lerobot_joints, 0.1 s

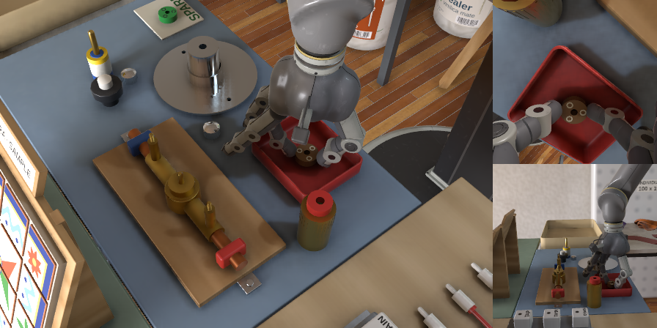R joints -9 30 -17 119 6 38 25, 520 -50 871, 0 0 -100, 57 -82 0, 29, tips 0 -28 176, 30 106 171, 0 24 178, -30 95 176. Torso joints 757. Camera 890 298 1515, -36 -47 -80, -80 60 0
{"j1.pos": -8.8, "j2.pos": 30.3, "j3.pos": -17.4, "j4.pos": 119.1, "j5.pos": 6.4, "j6.pos": 38.2, "j7.pos": 25.1, "grip.pos": 19, "thumb_x.pos": 0.0, "thumb_y.pos": -28.2, "thumb_z.pos": 175.6, "index_x.pos": 30.3, "index_y.pos": 106.3, "index_z.pos": 171.4, "middle_x.pos": 0.0, "middle_y.pos": 24.1, "middle_z.pos": 177.8, "ring_x.pos": -30.3, "ring_y.pos": 94.6, "ring_z.pos": 176.2, "t1.pos": 756.6}

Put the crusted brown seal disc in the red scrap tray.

{"j1.pos": -8.6, "j2.pos": 30.8, "j3.pos": -17.2, "j4.pos": 119.0, "j5.pos": 6.8, "j6.pos": 37.8, "j7.pos": 25.0, "grip.pos": 9, "thumb_x.pos": 0.0, "thumb_y.pos": -20.9, "thumb_z.pos": 173.6, "index_x.pos": 30.3, "index_y.pos": 108.2, "index_z.pos": 170.5, "middle_x.pos": 0.0, "middle_y.pos": 13.2, "middle_z.pos": 173.8, "ring_x.pos": -30.3, "ring_y.pos": 94.2, "ring_z.pos": 176.4, "t1.pos": 756.6}
